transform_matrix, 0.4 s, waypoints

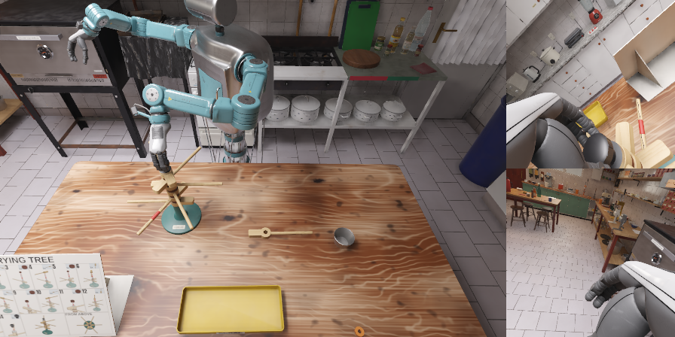R 556 -407 443, 39 20 -90, 45 -89 0, 56, tips 15 11 124, 21 82 125, 4 83 125. L 527 335 338, 0 0 -100, -54 -84 0, 32, tips 14 -21 124, 22 -69 125, 3 -66 125. Base. Camera 691 1017 979, -44 -53 -73, -78 63 0
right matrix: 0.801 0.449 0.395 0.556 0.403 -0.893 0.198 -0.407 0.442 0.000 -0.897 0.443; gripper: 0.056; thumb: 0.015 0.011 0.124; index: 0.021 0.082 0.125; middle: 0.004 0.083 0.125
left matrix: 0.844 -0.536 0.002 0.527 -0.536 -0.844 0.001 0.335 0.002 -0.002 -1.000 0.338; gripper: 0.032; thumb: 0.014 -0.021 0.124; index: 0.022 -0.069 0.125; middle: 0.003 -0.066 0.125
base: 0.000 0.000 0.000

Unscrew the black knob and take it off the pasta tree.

right matrix: 0.802 0.449 0.394 0.557 0.403 -0.893 0.198 -0.406 0.441 0.000 -0.897 0.442
left matrix: 0.848 -0.529 0.004 0.529 -0.529 -0.848 0.000 0.335 0.003 -0.002 -1.000 0.337; gripper: 0.038; thumb: 0.013 -0.018 0.124; index: 0.022 -0.072 0.125; middle: 0.003 -0.070 0.125
